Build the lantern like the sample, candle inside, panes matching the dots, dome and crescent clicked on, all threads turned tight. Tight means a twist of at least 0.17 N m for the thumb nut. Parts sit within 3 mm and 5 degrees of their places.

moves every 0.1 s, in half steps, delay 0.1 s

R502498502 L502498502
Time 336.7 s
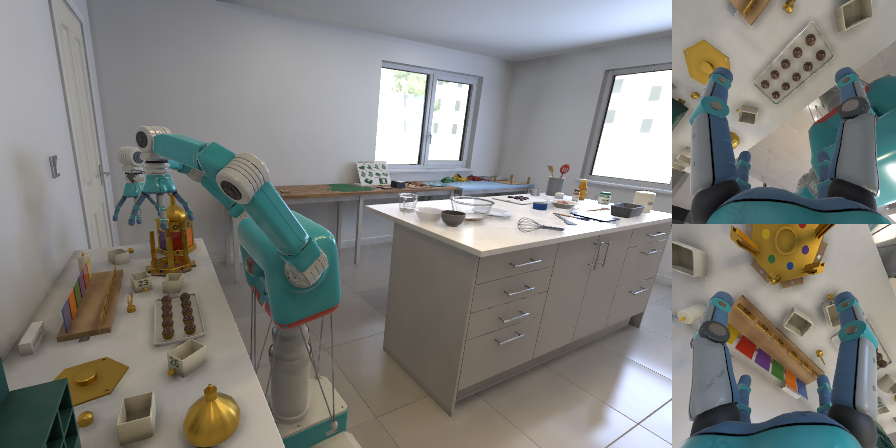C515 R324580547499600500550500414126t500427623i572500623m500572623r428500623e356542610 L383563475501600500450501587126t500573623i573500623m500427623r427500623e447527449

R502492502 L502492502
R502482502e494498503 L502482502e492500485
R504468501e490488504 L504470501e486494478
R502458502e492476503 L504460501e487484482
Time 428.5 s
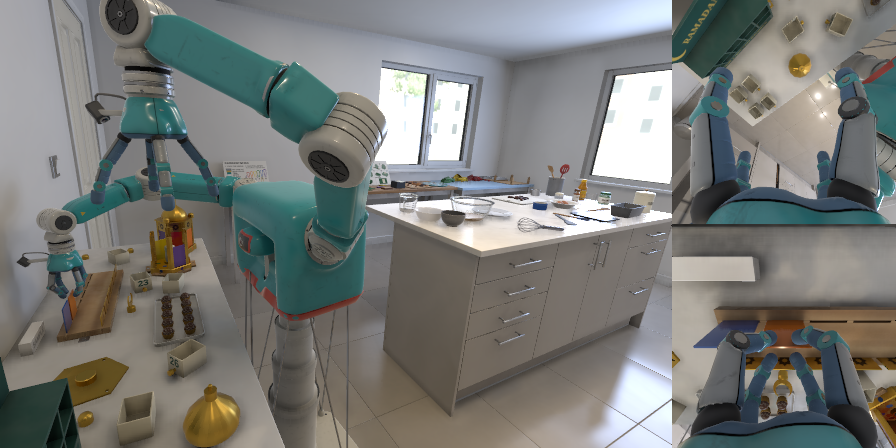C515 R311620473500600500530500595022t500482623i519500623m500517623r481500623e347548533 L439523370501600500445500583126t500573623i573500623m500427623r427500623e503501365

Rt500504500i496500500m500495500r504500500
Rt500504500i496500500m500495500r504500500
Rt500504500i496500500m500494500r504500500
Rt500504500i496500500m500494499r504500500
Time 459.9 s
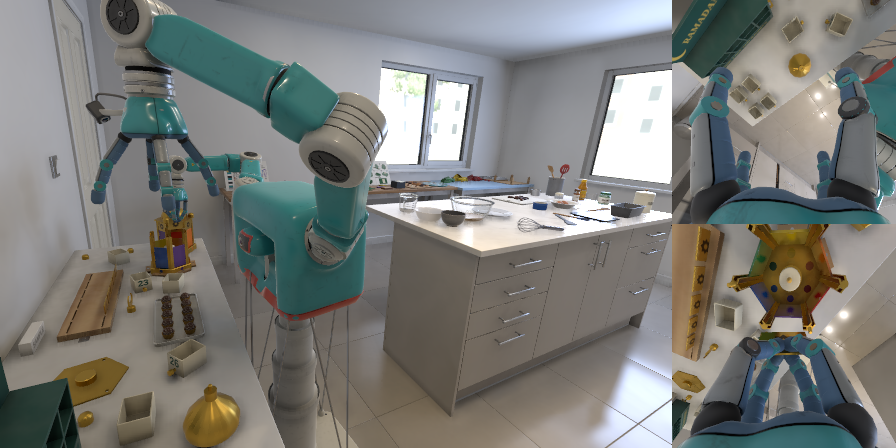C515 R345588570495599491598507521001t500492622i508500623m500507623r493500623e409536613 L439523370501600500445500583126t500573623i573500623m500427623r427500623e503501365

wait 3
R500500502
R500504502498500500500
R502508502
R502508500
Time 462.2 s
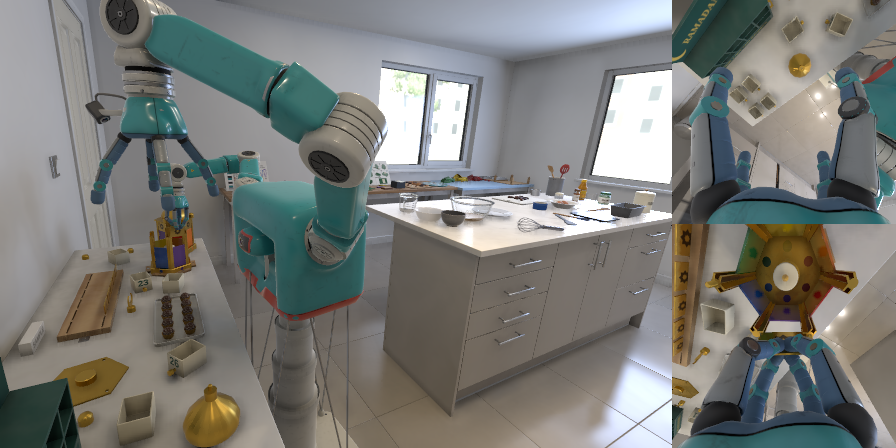C515 R346596570499600494598503521001t500492622i508500622m500507623r493500623e407535613 L439523370501600500445500583126t500573623i573500623m500427623r427500623e503501365

R499506496508500497500
R500508498
R500508500502500498500e494506501
R500508500
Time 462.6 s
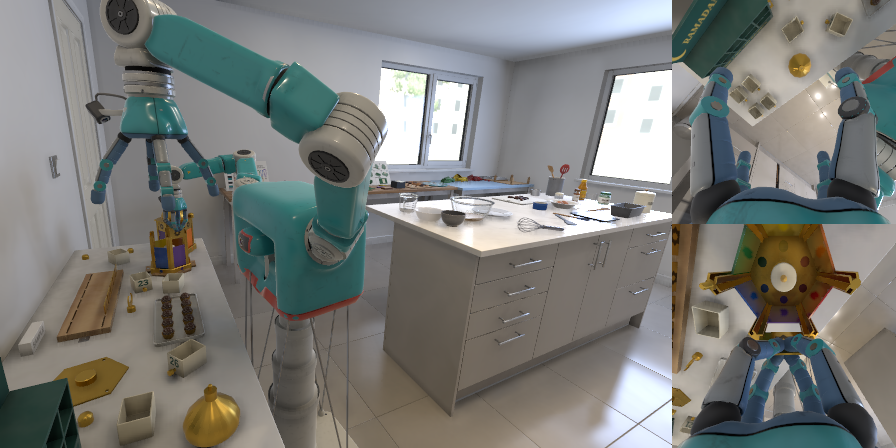C515 R346598569501600498598500521001t500492622i508500622m500507623r493500623e404534612 L439523370501600500445500583126t500573623i573500623m500427623r427500623e503501365

R500508500
R502508500
R502506500
R502506500
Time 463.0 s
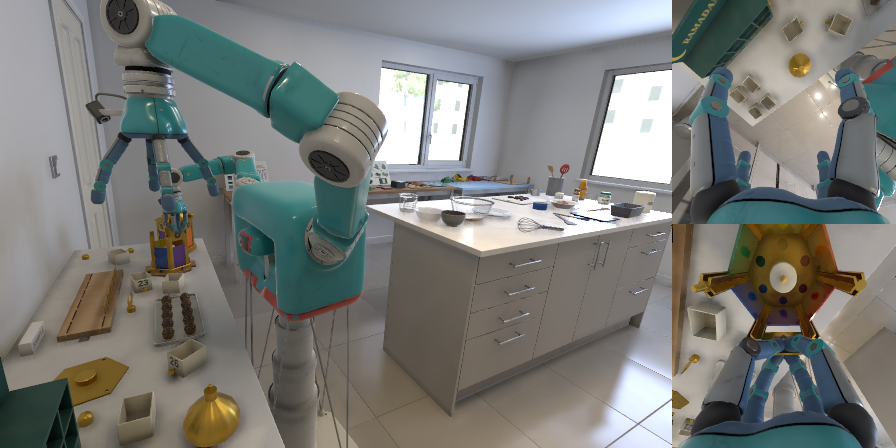C515 R346600569502600499598499521001t500492622i508500622m500507623r493500623e403535612 L439523370501600500445500583126t500573623i573500623m500427623r427500623e503501365

R500508500
R500508500
R502508500
R502508500
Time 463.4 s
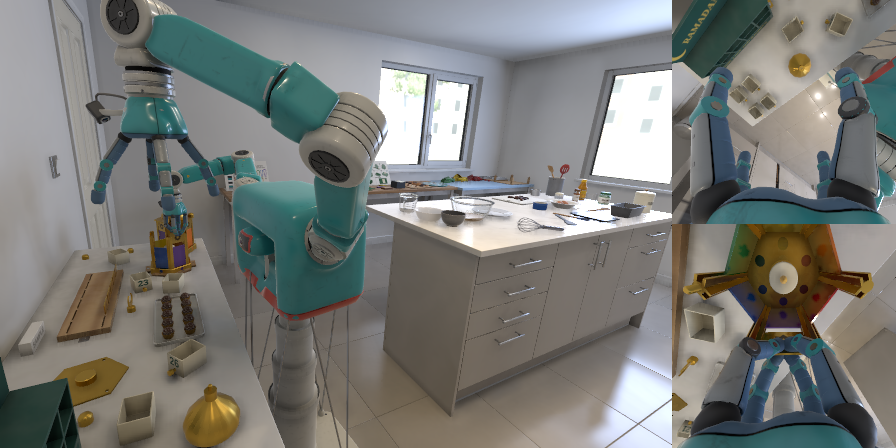C515 R346602569502600499598499521001t500492622i508500622m500507623r493500623e403534611 L439523370501600500445500583126t500573623i573500623m500427623r427500623e503501365

R502508500
R502508500
R502508500
R500506500
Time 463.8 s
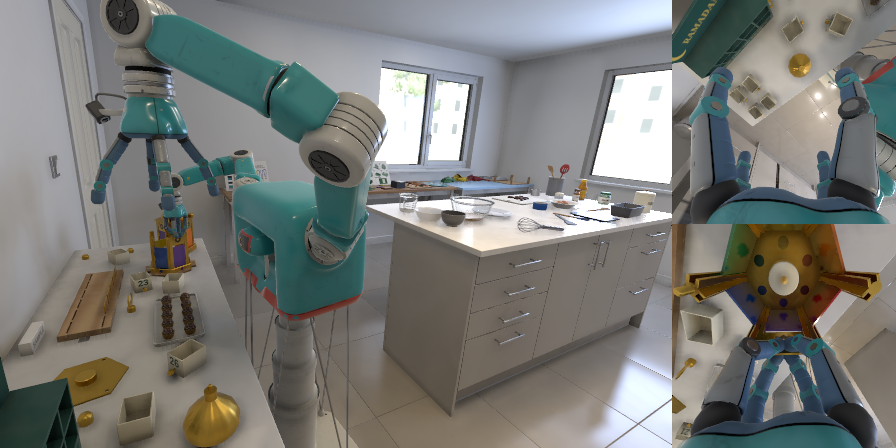C515 R346605569502600499598499521001t500492622i508500622m500507623r493500623e402534611 L439523370501600500445500583126t500573623i573500623m500427623r427500623e503501365

R500504500
R502502502
R502500502
hold
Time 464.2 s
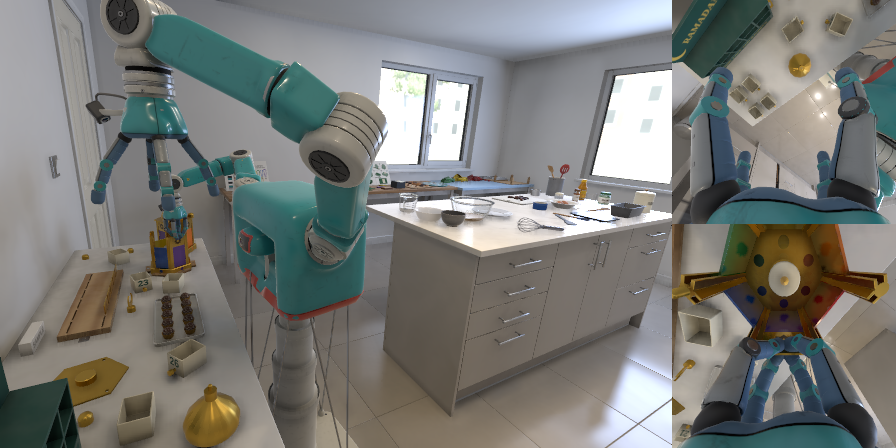C515 R346606569501600499598499521001t500492622i508500622m500507623r493500623e402534611 L439523370501600500445500583126t500573623i573500623m500427623r427500623e503501365

R500498502 B500500500
hold
hold
R502498500
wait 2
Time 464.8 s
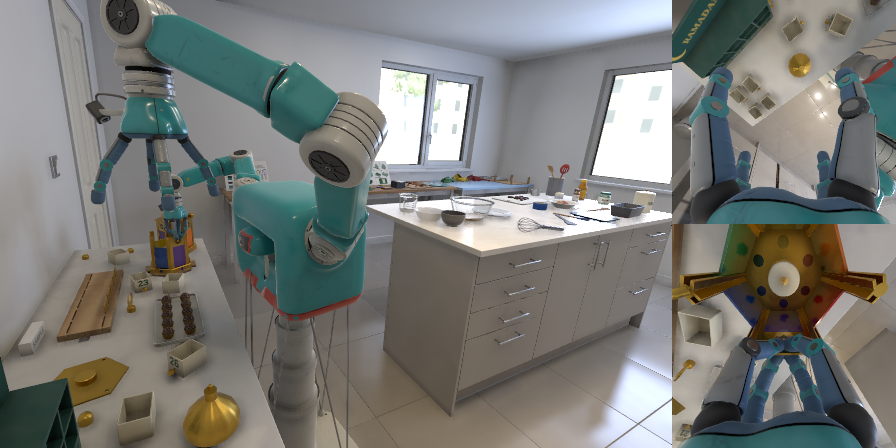C515 R346606569502600499598499521001t500492622i508500622m500507623r493500623e402534611 L439523370501600500445500583126t500573623i573500623m500427623r427500623e503501365

Rt500510494i482500488m501483489r517500488
R502496500t500501499i498500499m500498499r502500499
Rt500499500i501500500m500501500r499500500
R500494502t500498500i502500500m500502500r498500500
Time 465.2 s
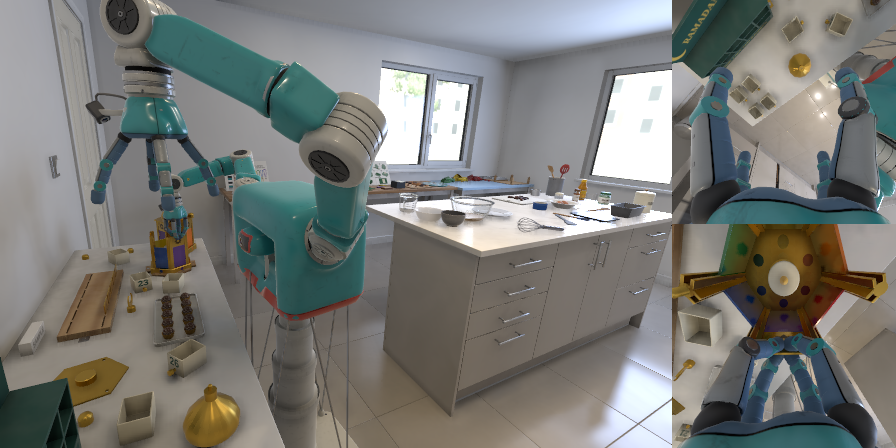C515 R346605569502600499598499521004t500491622i510500623m500508623r491500623e402534611 L439523370501600500445500583126t500573623i573500623m500427623r427500623e503501365

R500484502t500497499i503500499m500503499r497500499
R500468500500498500500t500493500i507500500m500508500r492500500
R499448494500492500500t500484500i516500499m500517499r483500499
R498436484500486500500t500486501i514500500m500515500r485500500
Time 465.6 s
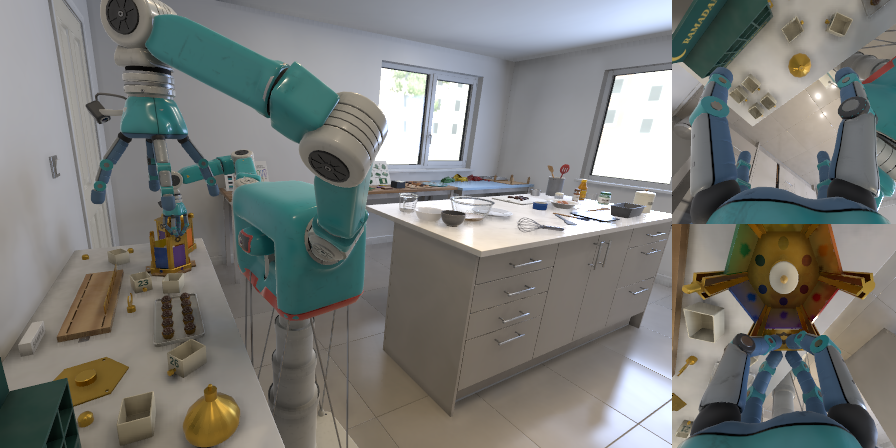C515 R346599568502600499597499524020t500483622i516500622m500516623r484500623e403534611 L439523370501600500445500583126t500573623i573500623m500427623r427500623e503501365

R491446453500478500500t500492500i509500500m500509500r491500500
R484468424502472500500t500499501i503500501
R481500406502468500500
R481526402500468500500
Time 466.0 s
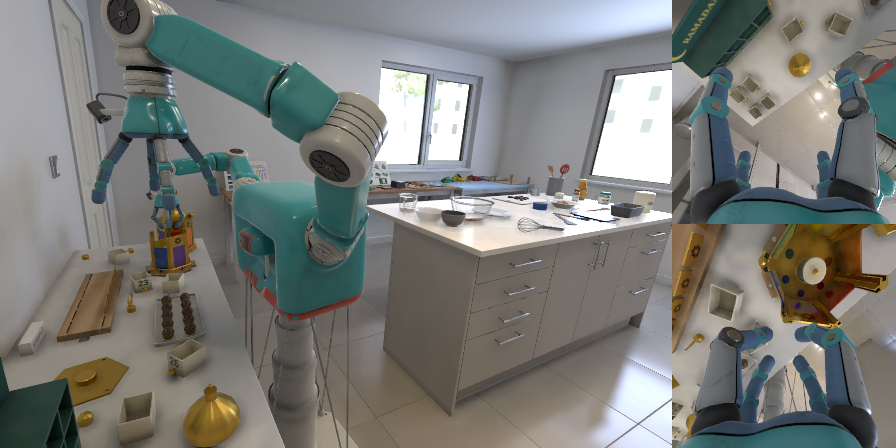C515 R343592554502600500590499543036t500475623i525500623m500524623r475500623e392532606 L439523370501600500445500583126t500573623i573500623m500427623r427500623e503501365

R481534402498468500500
R481536402498466502500
R481536404500466502500
R481536404500468500500e424500427
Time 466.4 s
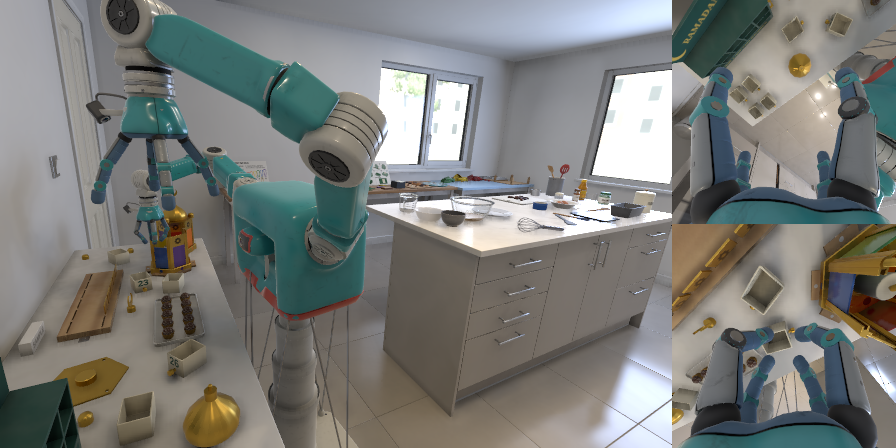C515 R338601532501600501576499564035t500476624i525500623m500524623r475500623e373532593 L439523370501600500445500583126t500573623i573500623m500427623r427500623e503501365

R481536402498468500500
R481536402498466502500
R481538404500466502500
R481536404500468500500
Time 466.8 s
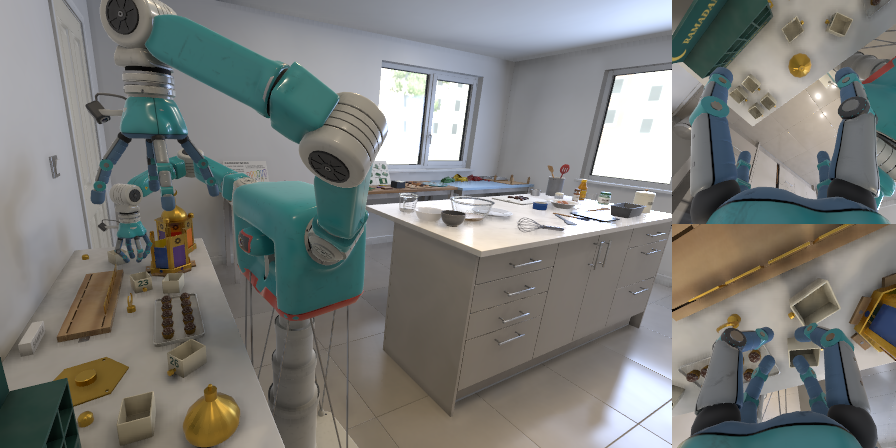C515 R334609510500600501558499582035t500476624i525500623m500524623r475500623e358534574 L439523370501600500445500583126t500573623i573500623m500427623r427500623e503501365

R481536404498468500500
R484534407498468500500
R485534419498472502500
R487532431498478502500
